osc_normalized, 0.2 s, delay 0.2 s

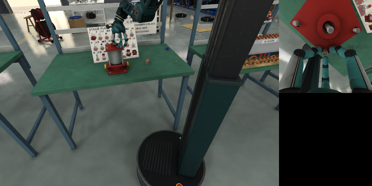R 450 -348 989, -3 -3 -100, -68 -73 4, 27, tips 0 -22 152, 19 11 152, -19 11 153. Base. Camera 64 584 1328, 21 -76 -62, -97 -25 -3

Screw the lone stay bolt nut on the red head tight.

[0.001, 0.004, 0.002, 0.009, 0.005, 0.344, 0.63, 0.000, 0.000, 0.000, 0.000, 0.000, 0.000, 0.000, 0.000, 0.000, 0.000, 0.000, 0.000]
